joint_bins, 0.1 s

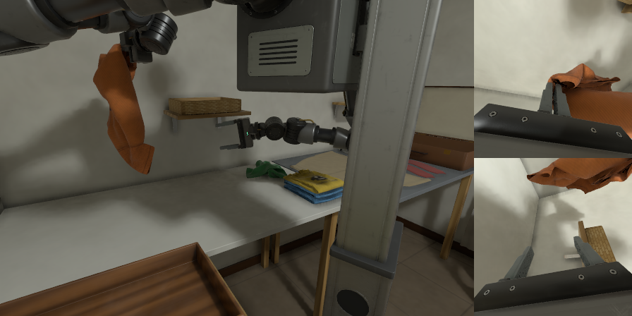R joints -18 16 -8 123 -20 -17 -74, 449 -152 1033, 85 50 -18, 15 9 98, 80. L joints 76 33 -72 133 -47 -90 31, 589 122 1340, 99 -15 -4, -4 1 -100, 5. Torso joints 916. Base. Camera -162 570 1234, 57 -77 -29, -80 -59 0

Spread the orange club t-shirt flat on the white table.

128 128 128 128 128 128 128 185 128 128 128 128 128 128 128 7 128 128 128 128
